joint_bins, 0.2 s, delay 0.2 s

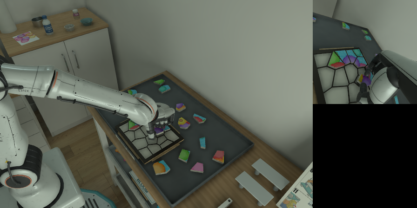R joints 21 3 122 35 46 -102, 560 -68 34, 4 -6 -100, 82 57 0, 13, tips 25 43 155, 25 90 157, 9 64 89, -14 60 80, -31 60 72. Torso joints 357. Base. Camera 194 -623 807, 41 61 -68, 82 -58 -3

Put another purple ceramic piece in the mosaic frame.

128 129 130 131 126 125 0 128 128 128 128 128 128 128 128 128 128 128 128 128 128 128 128 128 128 128
